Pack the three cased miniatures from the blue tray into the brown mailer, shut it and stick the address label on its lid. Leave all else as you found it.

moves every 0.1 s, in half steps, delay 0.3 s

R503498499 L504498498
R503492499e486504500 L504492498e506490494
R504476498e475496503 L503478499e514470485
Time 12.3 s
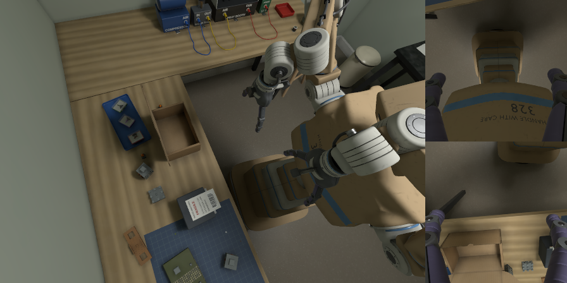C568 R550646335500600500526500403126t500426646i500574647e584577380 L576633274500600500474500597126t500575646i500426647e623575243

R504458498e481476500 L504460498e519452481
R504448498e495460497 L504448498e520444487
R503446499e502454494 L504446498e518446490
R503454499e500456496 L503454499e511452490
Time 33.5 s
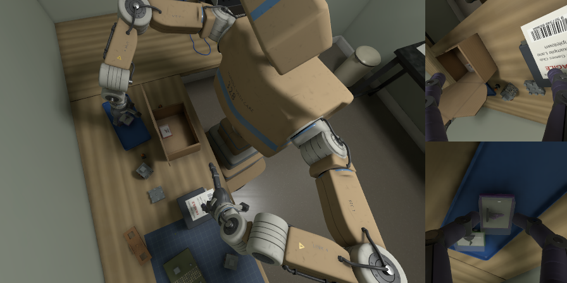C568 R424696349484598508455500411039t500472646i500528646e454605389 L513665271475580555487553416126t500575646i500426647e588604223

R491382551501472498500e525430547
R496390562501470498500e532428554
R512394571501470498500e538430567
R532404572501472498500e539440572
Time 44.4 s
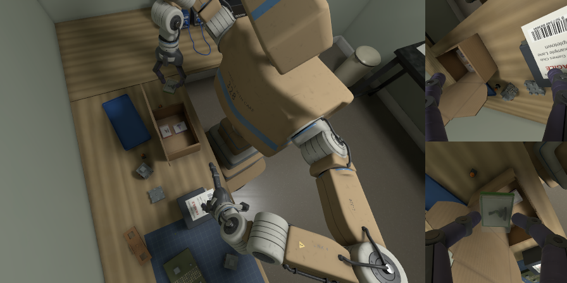C568 R478654363494599484597502476038t500473646i500528646e468577431 L513665271475580555487553416126t500575646i500426647e587604223

R512562392497490498500
R503572409497492498500
R498574432496494500500
R496564457
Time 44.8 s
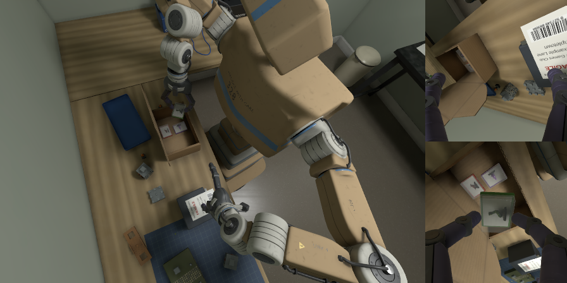C568 R485662340497599484599500483038t500473646i500528646e468574404 L513665271475580555487553416126t500575646i500426647e587604223

R498544477
R501524491
R501508498
hold
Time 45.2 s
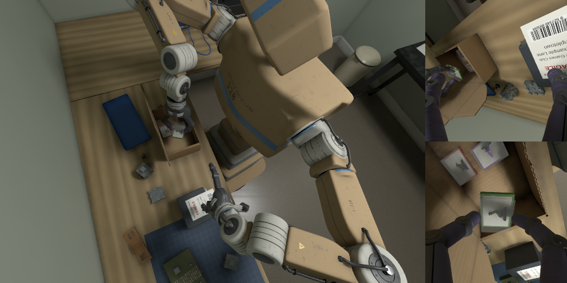C568 R485676327498599483599500486038t500473646i500528646e466583386 L513665271475580555487553416126t500575646i500426647e587604223

hold
hold
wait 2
R500496504
hold
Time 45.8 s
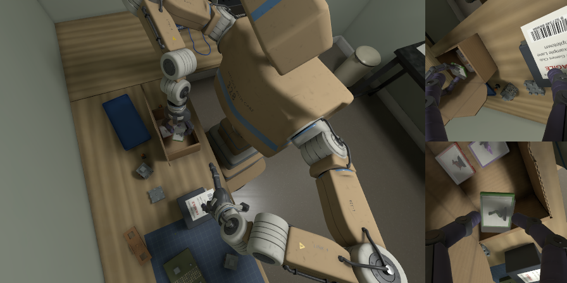C568 R485678326498598483599500486038t500473646i500528646e465586384 L513665271475580555487553416126t500575646i500426647e588604223

hold
hold
R501516503
R502534501e497518482
R502548501502500501500
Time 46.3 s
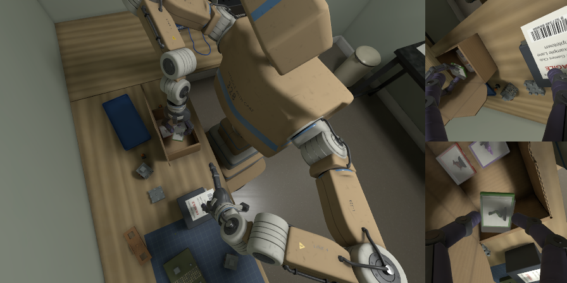C568 R484678326498598482599499486038t500473646i500528646e465586384 L513665271475580555487553416126t500575646i500426647e588604223

R499554502
R501556503
R501556503
R501550503
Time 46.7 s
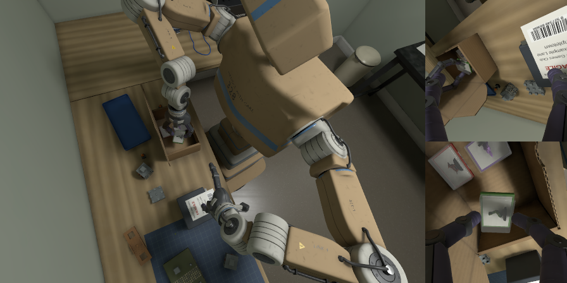C568 R484686326498599483599500486038t500473646i500528646e465589381 L513665271475580555487553416126t500575646i500426647e588604223

R501544503
R501534503
R501524503
R501512503
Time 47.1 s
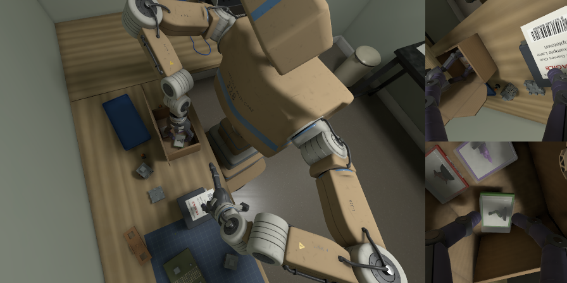C568 R484697326498599483599500486038t500473646i500528646e462597377 L513665271475580555487553416126t500575646i500426647e588604223

hold
hold
Rt500508498i500488497 L499500509499502502500t500495500i500506500
R501500503t500503499i500496499 L499500516497504505500t500488500i500512500
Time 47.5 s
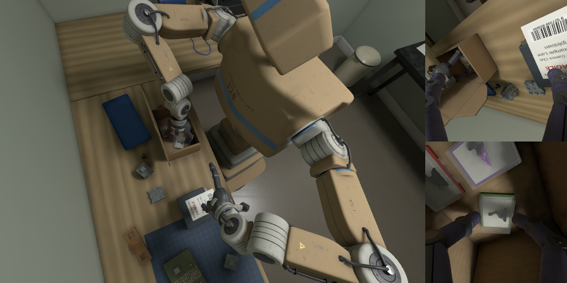C568 R484701326498599483599500486038t500473646i500528646e462601375 L513665271475580555487553416126t500575646i500426647e588604223

Rt500499500i500501500 L499500521497506505500t500488500i500512500
R501498503t500497500i500503500 L497502519497506505500t500490500i500511500
R501496503t500495500i500504500 L498502522496508507500t500493500i500511500
R501492503t500491500i500508500 L498502522493508507500t500495500i500511500
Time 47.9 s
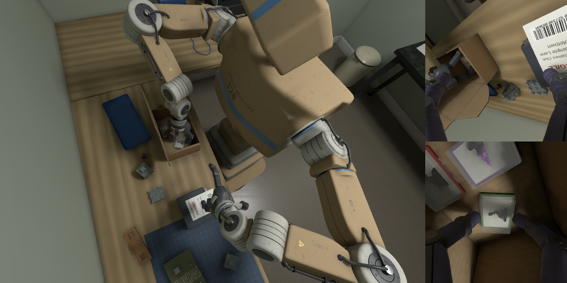C568 R484701326498599483599500486040t500472646i500529646e462601375 L513665272474580554485552416114t500566646i500435647e587604223

R502478504 L497502527492510509500t500495500i500511500
R502462504t500496500i500504500 L496504533491514511500t500494500i500511500
R501442503e512456515 L496504536491516514500t500493500i500511500
R501424503 L496506536490516515500t500492500i500510500
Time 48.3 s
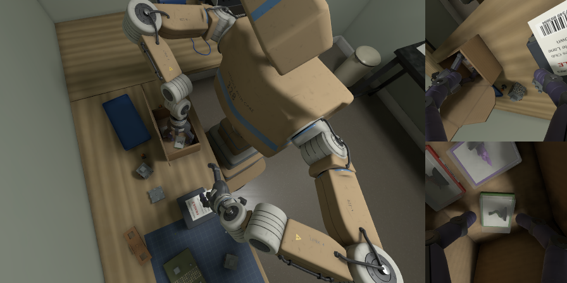C568 R484701326498599483599500486053t500465646i500534646e462601375 L512667276474581553478548415092t500556646i500448647e586604223

R502410504498504499500 L496506536489516514500t500492500i500505500
R501406506496510495500 L496506536489516514500t500492500i500504500
R501410510488530485500 L495504537489518514500t500492500
R499414516481552474500 L495506537489518514500t500501500i500506499
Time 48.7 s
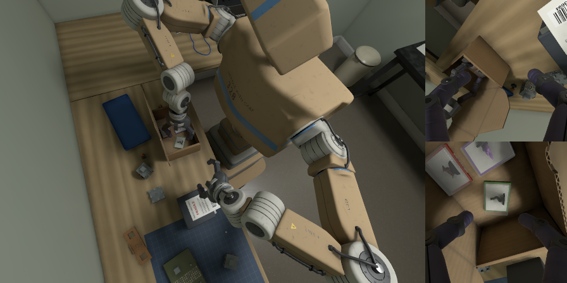C568 R484688326497598483599500486057t500463646i500537646e464592379 L511668283472582550464539416070t500548646i500461647e582603224

R498420522476564466500 L495506537489518514500t500490498i500520496
R497428524477564462500e477504604 L495506537489518514500t500495499i500506499
R497428524479562458500 L496506536486518515500t500497500i500494501
R495426523481562455500 L496506536486518515500
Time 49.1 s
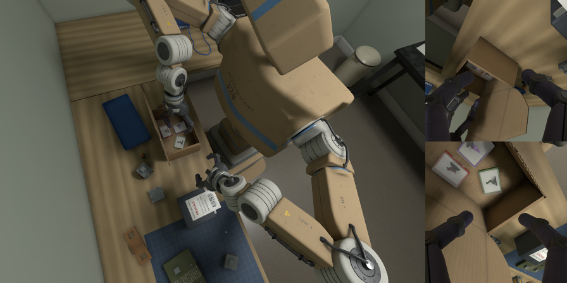C568 R484669328504596473591485461057t500463646i500537646e462585392 L510670290470583547450528418059t500541646i500466646e577602226

R492422523483562452500 L495506537487518513500e464486520
R489424524485560448500 L495506537488518511500t500501500e464486520
R483422523488556445500 L496506536487518513500e463488521
R478420519489554443500 L497506534487518513500
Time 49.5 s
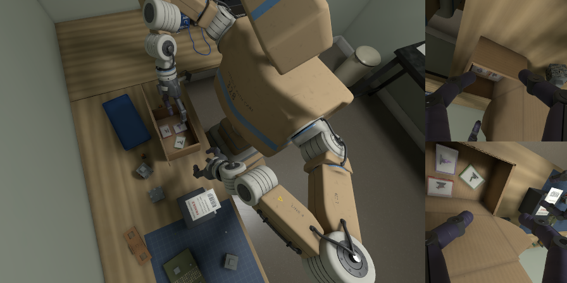C568 R483654332515588454556454431057t500463646i500537646e458587415 L509672297467584543437515424055t500537646i500465647e570600228

R471420512491552440500 L497506534488518511500
R464424508493550436500 L496506533488516511500
R453432499494544435500 L497506531491514511500
R444436491495542433500 L498504529491514511500
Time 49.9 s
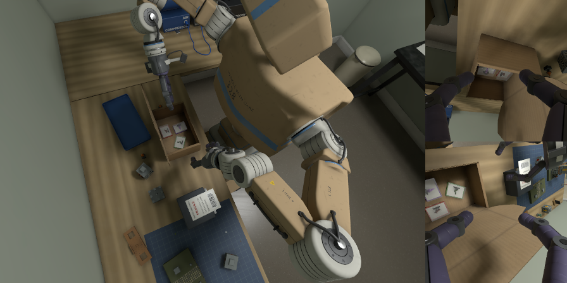C568 R479638336526575438503436423057t500463646i500537646e458593433 L507674304466585540427502432058t500538646i500464647e563597233

R435448483498538432500 L498504529490514508500
R428458476500536429500 L498504529490514508500
R423474472501532427500e481530478 L499504523493510507500
R418486469501530427500e479534470 L501502517497506505500
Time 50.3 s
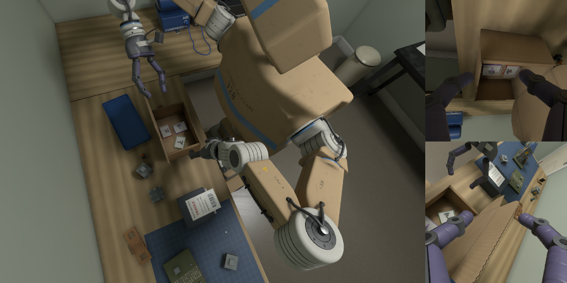C568 R469624335536557426449446433057t500463646i500537646e458600441 L506675311463585537420492441058t500538646i500463647e555596238

R415500470500524436500e475542461 L501502513498504503500
R417510471501518446500e471546449 L501502513
R436516478500510469500e479530451 L501500513499502502500
R457516485500506488500e487516461 L501500513
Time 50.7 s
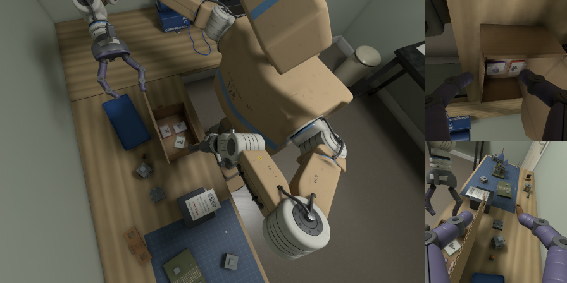C568 R452619329543538418416483448057t500463646i500537646e454606437 L505676315462586536417486446058t500538646i500463647e550595243

R483506494
R497500498
hold
R506498499500500500500
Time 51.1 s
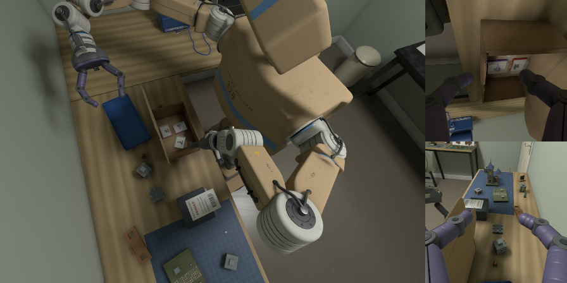C568 R439622325545529416412500453057t500463646i500537646e450612428 L505677318462585536416485448058t500538646i500463647e547595246

hold
hold
hold
R504496498
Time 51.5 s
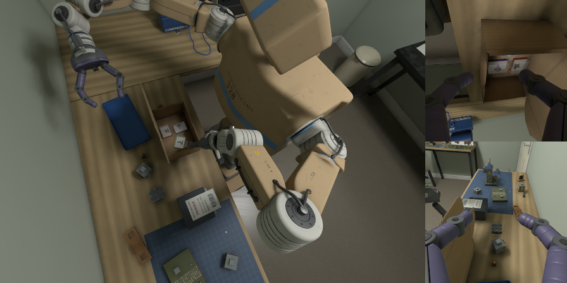C568 R439622325545529415412500453057t500463646i500537646e450613427 L505677318462585536416485448058t500538646i500463647e547595246

R507496497 L504498498
R507496497
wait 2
R504496498
R506488499e498496489 L503490499e497502498
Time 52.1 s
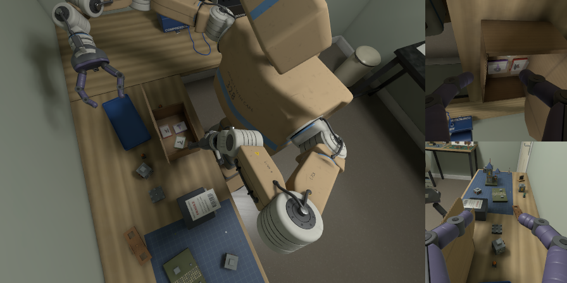C568 R439622324545529415412500453057t500463646i500537646e450613427 L505677318462585536416485448058t500538646i500463647e547595245

R506478499e496490483 L503478499e497502493
R504466500e496478483 L503466499e495498492
R504458500e499466483 L504458500e497490493
R504448500e499456483 L504450500e499480494
R506440499e499452478 L503442499e500474496
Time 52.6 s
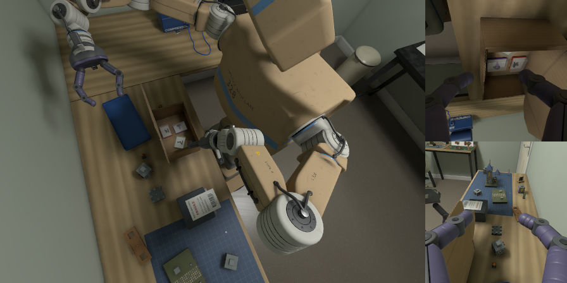C568 R439619324545529415412500453057t500463646i500537646e450612426 L505674318462585536416485448058t500538646i500463647e547595245

R504438498e499448478 L503438499e500468496
R506444499e500448481 L503444499e499468497
R506452499e500452486 L503452499e498470499
R504452500e500454488 L503454499e498470499
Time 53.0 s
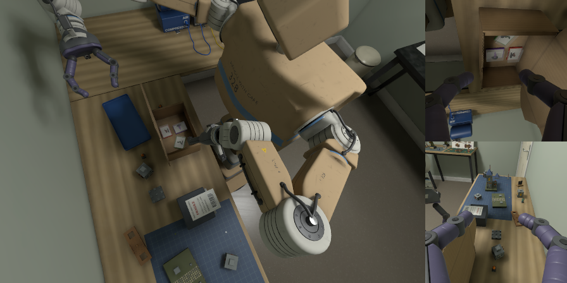C568 R439608324545529415412500453057t500463646i500537646e449604423 L505663318462585536416485448058t500538646i500463647e547590243

R504448500e501450487 L503448499e499468497
R506450499e500452486 L504450500e498470499
R506452499e500452486 L504452500e498470499
R506450499e501452487 L503452499e498468499
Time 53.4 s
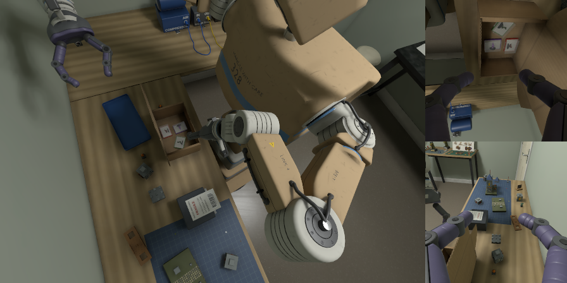C568 R439598324545529415412500453057t500463646i500537646e450594421 L505653318462585536416485448058t500538646i500463647e547583243

R504452500e500452488 L503452499e498468499
R504452500e500452488 L503450499e498468499
R506452499e500452486 L504452500e498470499
R506450499e501450484 L503450499e498468499
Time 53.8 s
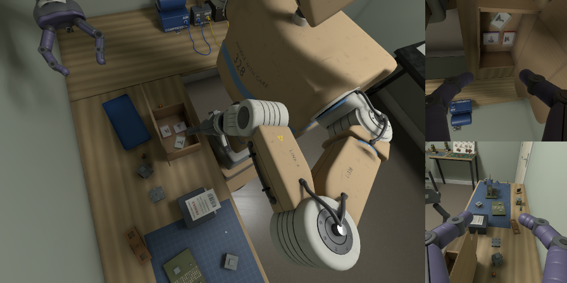C568 R439588324545529415412500453057t500463646i500537646e450584420 L505643318462585536416485448058t500538646i500463647e547576243

R506450499e501452484 L504452500e498470499
R506452499e500454486 L503452499e498474499
R506460499e499460487 L504460500e496480500
R506472499e499470487 L503472499e496490500
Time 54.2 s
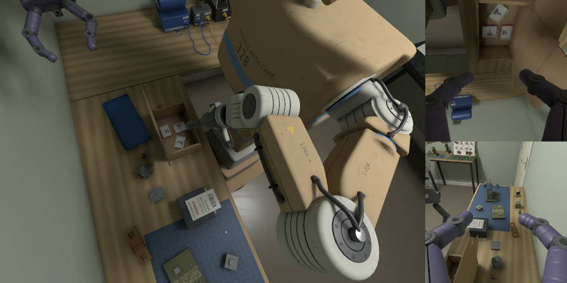C568 R439578324545529415412500453057t500463646i500537646e450575418 L505634318462585536416485448058t500538646i500463647e546568243

R506484499e499484487 L503484499e497504498
Le499510497
hold
hold
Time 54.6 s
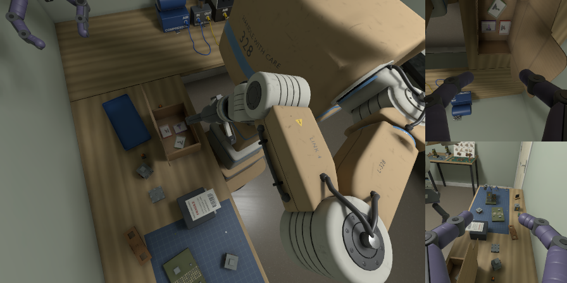C568 R439571324545529415412500453057t500463646i500537646e450567416 L505627318462585536416485448058t500538646i500463647e546564242

hold
B497498498
B486493491
B472486481
B460480473
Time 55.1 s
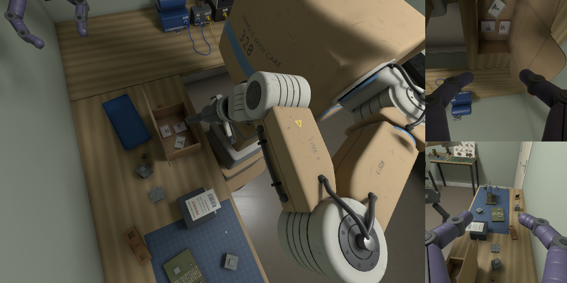C568 R439571324545529415412500453057t500463646i500537646e450567416 L505627318462585536416485448058t500538646i500463647e545565242

L510494514497500501500 B454477470
L503496507 B453476470
B460479473
R500502488 B471485480
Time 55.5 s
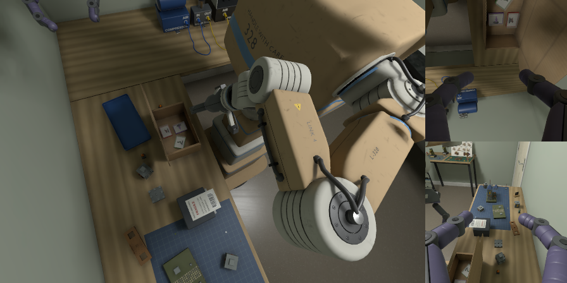C568 R443571339541530414409500458057t500463646i500537646e458567432 L509627329464585538414485452058t500538646i500463647e545564253

B486493491
hold
hold
hold
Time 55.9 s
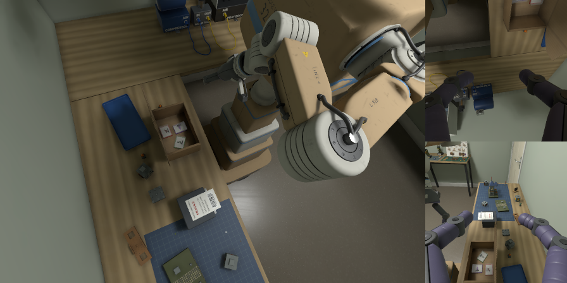C568 R453571366534529410406500465057t500463646i500537646e474567454 L518626351467586539410484458058t500538646i500463647e548564270

hold
hold
hold
hold
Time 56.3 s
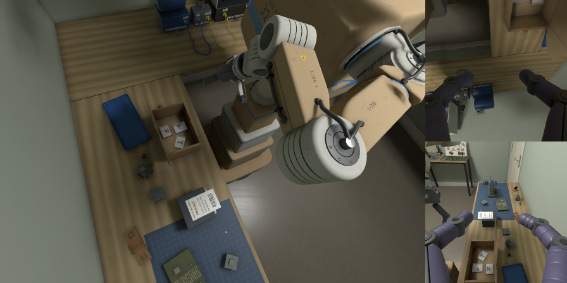C568 R452571364534530411406500465057t500463646i500537646e475567455 L517627350467586540410485458058t500538646i500463647e548564271

hold
hold
hold
R507518497t500510500i500490500 L498516499t500489500i500511500
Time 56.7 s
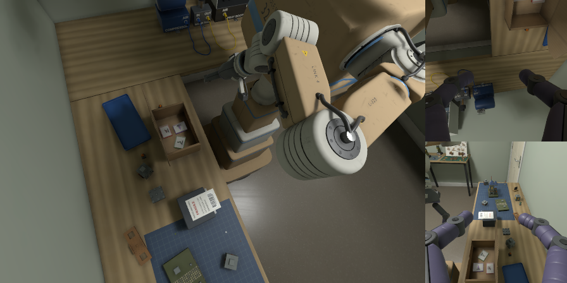C568 R453571366534529411406500465057t500463646i500537646e475567455 L518626351467586540410484459058t500538646i500463647e548564272

R506544494t500512500i500488500e501526510 L489536495t500488500i500512500
R505572489t500512500i500488500e501540517 L479558492t500488500i500512500
R504586486500502500500t500510500i500489500 L476570489500502500500t500498500i500502500
R504596486t500503499i500495499 L474578488t500495499i500508498
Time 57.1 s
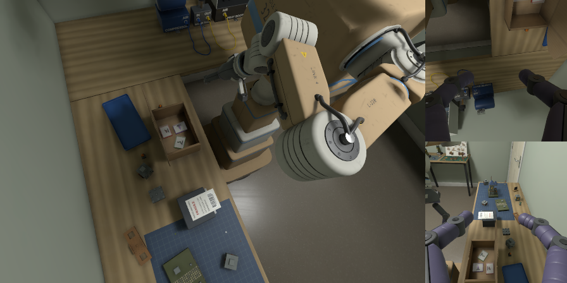C568 R453572366534529411406500465054t500465646i500535646e475568456 L517628351467586540410485459053t500535646i500465647e548565272

R504598486t500503500i500497500 L474582488t500495500i500505500
R507598485t500503499i500495499 L474582488i500505500
R506596487t500508498i500488497 L474580488501500503500t500499500i500502500
R504598486500502500500t500501500i500499500 L473580487501502503500t500493498i500510497
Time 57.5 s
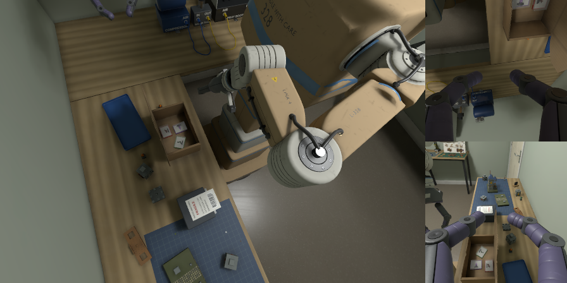C568 R453590363533529410406500466027t500478646i500521646e475578459 L512642349468586540410485460033t500525646i500476647e548578270

R502598485t500504499i500494498 L473582487t500497499i500504499
R504596486t500497502i500505502 L473580487t500494498i500508497
R504592486 L473578490499500502500t500503502i500496502
R508586479501502503500 L474576496t500503502i500495502
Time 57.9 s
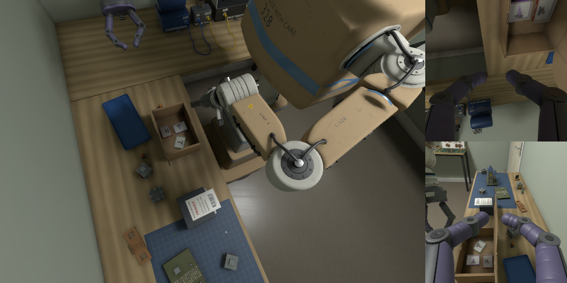C568 R453611360533529410406500466014t500483644i500514645e477589457 L505660347468586541409485460021t500519645i500482646e551591270

R510570473 L476570501e495532527
R514546466500502500500 L480556509t500501500
R517524461 L484544514
R517510461 L489534517
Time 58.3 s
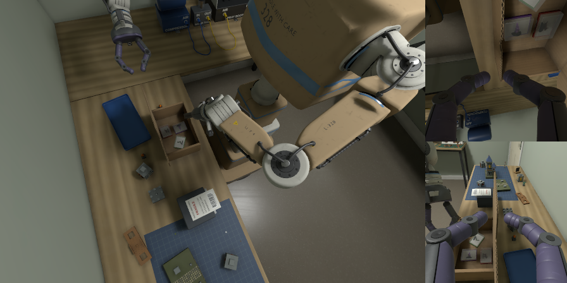C568 R453631357532529410406500466021t500481646i500518646e478597452 L499677345468586540409485461018t500518646i500484646e552601274

R516506467 L492528516
R510502480 L496514510
hold
hold
